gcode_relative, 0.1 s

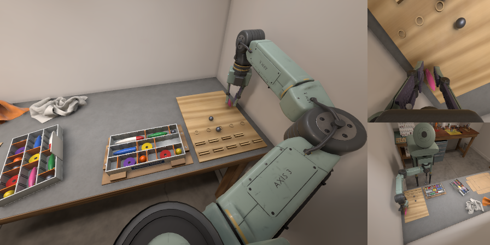R 690 -364 868, -1 1 -100, 52 85 1, 23. Base. Head -14 46. Camera 234 -20 1262, 67 -17 -72, -24 -97 0

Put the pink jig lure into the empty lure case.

G91 G1 X1.2 Y-2.7 Z-1.5 A0.0 B0.1 C0.4 S23.1
